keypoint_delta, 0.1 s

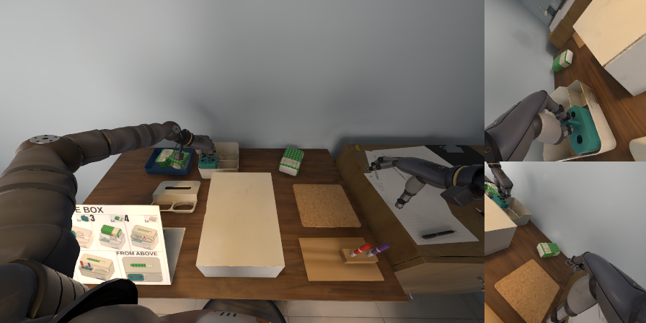R 409 381 275, -5 98 17, -23 -18 96, 96, tips 15 -12 123, 21 106 124, 4 106 125, -13 107 122, -28 104 102. L -167 542 562, -3 96 26, -98 3 -22, 1, tips 15 -36 125, 23 -51 126, 5 -54 125, -10 -43 55, -22 -42 51. Base. Head 12 46. Camera 685, 0 72 70, 100 0 0

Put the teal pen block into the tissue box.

R500500501t500500500 L497536501509499502501499498t507480493i498510496m500506497r500500500l501501501 E500500
